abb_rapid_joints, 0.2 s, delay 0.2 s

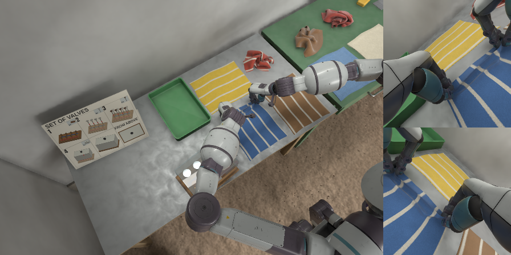R joints 133 43 -106 105 61 -57 61, 818 -109 27, -1 0 -100, 98 21 -1, 0, tips 21 47 153, 29 63 155, 6 59 153. L joints 134 41 -107 102 64 -52 55, 830 86 28, 0 0 -100, -95 31 0, 0, tips 22 -46 154, 31 -63 155, 6 -60 154. Torso joints 290. Base. Camera 386 539 1268, 37 -20 -91, -58 -81 -6
T_ROB_R: MoveAbsJ [133.4,43.3,-105.8,105.0,60.5,-56.5,61.5], vmax, fine, tool0;
T_ROB_R: g_MoveTo 0.0;
T_ROB_R: Set_thumb [21.3,47.0,153.4];
T_ROB_R: Set_index [29.4,63.3,155.1];
T_ROB_R: Set_middle [5.6,59.4,153.1];
T_ROB_L: MoveAbsJ [134.0,40.9,-106.7,102.0,63.8,-52.4,55.2], vmax, fine, tool0;
T_ROB_L: g_MoveTo 0.0;
T_ROB_L: Set_thumb [21.7,-46.1,154.5];
T_ROB_L: Set_index [31.5,-63.3,155.2];
T_ROB_L: Set_middle [6.2,-59.7,153.8];
Set_torso [290.3];
Set_base [0.0,0.0,0.0];

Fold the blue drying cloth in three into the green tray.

T_ROB_R: MoveAbsJ [135.3,44.3,-104.7,107.3,62.3,-58.8,61.2], vmax, fine, tool0;
T_ROB_R: Set_thumb [24.7,77.5,140.8];
T_ROB_R: Set_index [28.2,41.3,145.2];
T_ROB_R: Set_middle [6.6,52.3,149.3];
T_ROB_L: MoveAbsJ [135.8,42.0,-105.6,104.4,65.4,-54.6,55.0], vmax, fine, tool0;
T_ROB_L: Set_thumb [25.2,-80.1,140.5];
T_ROB_L: Set_index [28.0,-40.8,145.6];
T_ROB_L: Set_middle [6.7,-52.9,150.0];
Set_base [-0.2,0.1,0.0];
